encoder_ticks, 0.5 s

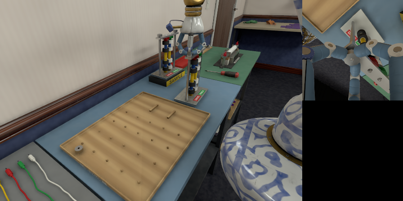R joints -8 27 -48 99 22 65 23, 458 -211 1003, -1 0 -100, 35 -94 -1, 17, tips 0 -17 131, 16 2 131, -12 12 131. Torso joints 515. Base. Camera 184 442 1220, 50 -69 -52, -82 -57 -4
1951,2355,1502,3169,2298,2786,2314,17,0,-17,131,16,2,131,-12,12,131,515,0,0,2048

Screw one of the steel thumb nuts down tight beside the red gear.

1940,2357,1487,3172,2302,2785,2376,3,0,-3,122,-7,4,116,2,-8,116,515,0,0,2048
